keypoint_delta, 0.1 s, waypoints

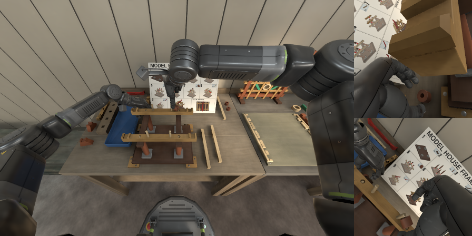R -27 320 383, -1 100 -1, -26 0 96, 43, tips 15 5 124, 15 82 125, 6 44 74, -10 40 66, -22 39 60. L -199 519 476, 0 100 0, -86 0 -50, 38, tips 15 -20 125, 24 -73 126, 7 -73 126, -10 -41 66, -21 -39 60. Base. Head 0 45. Camera 1349, 0 75 66, 100 0 0

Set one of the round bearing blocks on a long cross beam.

R500500500496501514504501485t500513500i500495500m500500500r500500500l500500499 L500500500496500497503500503t500500500i500500500m500500500r500500499l500500500 B500500500 E500499
